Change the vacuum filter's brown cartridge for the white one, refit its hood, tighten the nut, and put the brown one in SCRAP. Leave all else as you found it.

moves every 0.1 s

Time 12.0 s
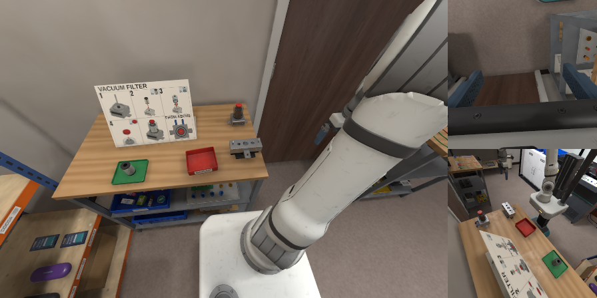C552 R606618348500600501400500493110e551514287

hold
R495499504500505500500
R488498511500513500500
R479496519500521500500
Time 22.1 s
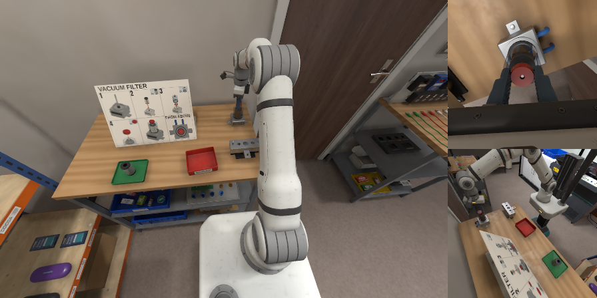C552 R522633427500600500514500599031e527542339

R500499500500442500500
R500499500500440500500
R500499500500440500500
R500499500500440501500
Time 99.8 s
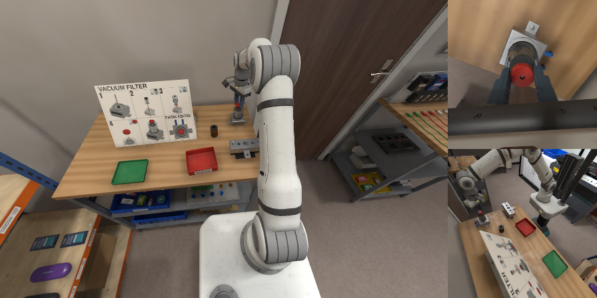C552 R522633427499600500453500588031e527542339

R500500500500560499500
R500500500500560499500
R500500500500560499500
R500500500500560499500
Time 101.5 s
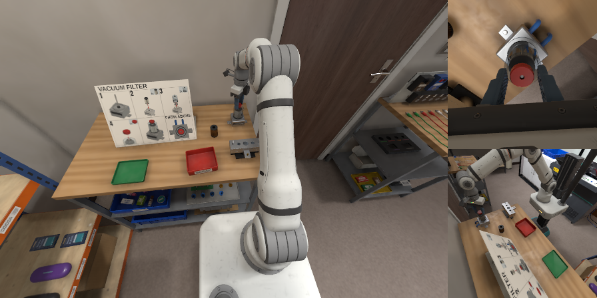C552 R522633427500600500546500589041e527542339

R500500499500440500500
R501499499499440501500
R500499500499440500500
R500500501500440500500
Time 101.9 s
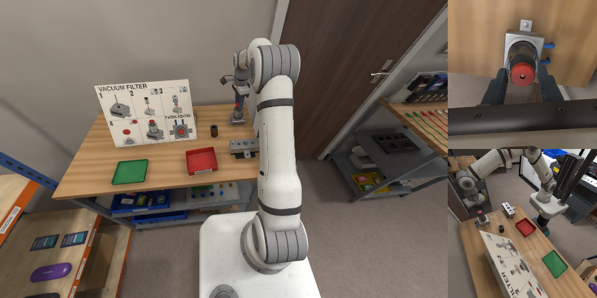C552 R522633427500600500459500591041e527542339

R499500500500440500500
R500500499499440500500
R500500499499440500500
R500500500499440501500
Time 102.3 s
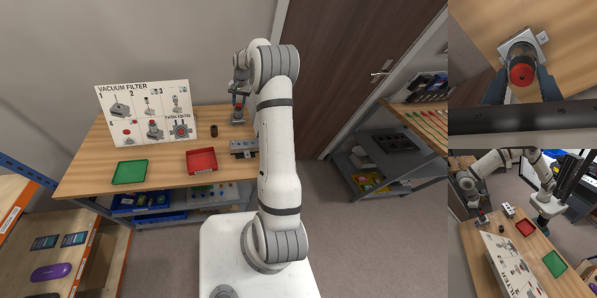C552 R522633427500600500406500535041e527542339

R500499500500440501500
R501500500500440500500
R500500499500440500500
R500500500500440500500
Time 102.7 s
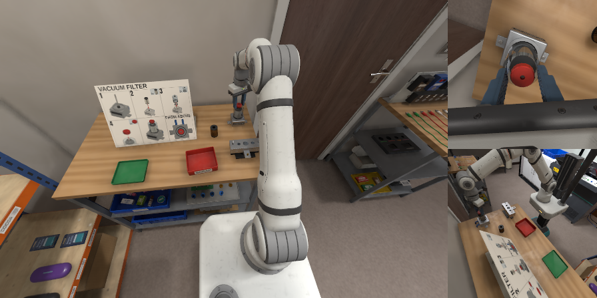C552 R522633427500600500420500440041e527542339

R500499500500440500500
R500499500499440500500
R500500500499440500500
R500500500500440500500
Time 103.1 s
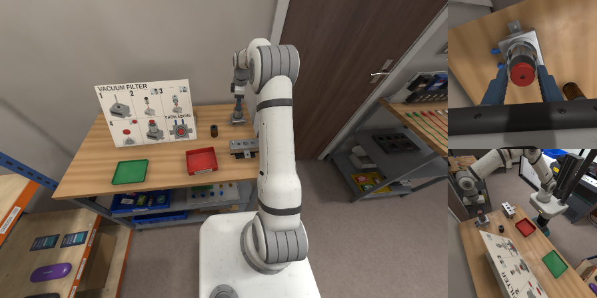C552 R522633427500600500498500400041e527542339

R500500499500439501500
R500499499500439501500
R501500500500440500500
R500500500500440500500
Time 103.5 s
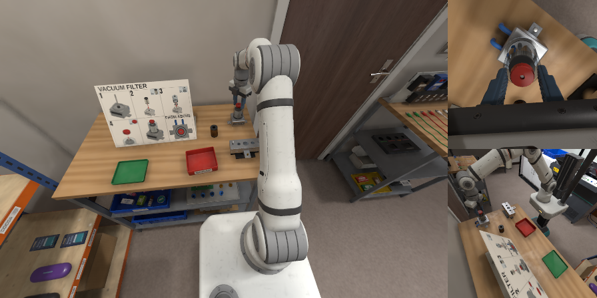C552 R522633427500600500577500436041e527542339

R499500500500444500480
R500499500500465500500
hold
R500500500500498500500
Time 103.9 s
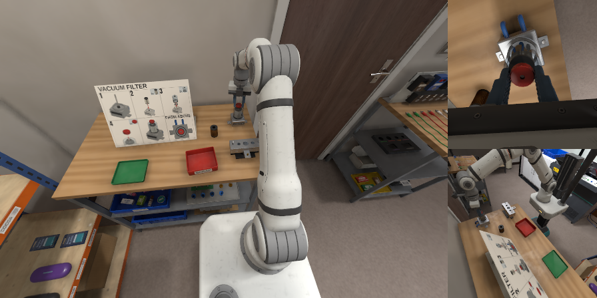C552 R522633427500600500599500485031e527542339

R500500500
hold
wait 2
R500500500500523500500
R500500500500546500500
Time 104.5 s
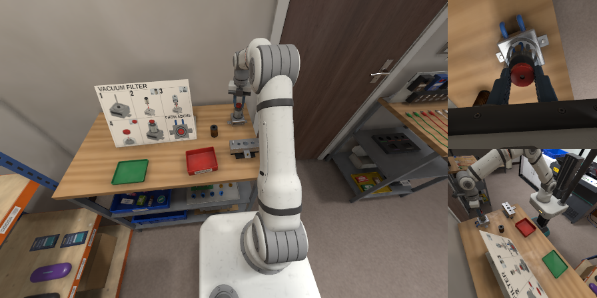C552 R522633427500600500596500472031e527542339

R500500500500555500500
R500500500501555500500
R500500500501555500500
R500500500500555500500
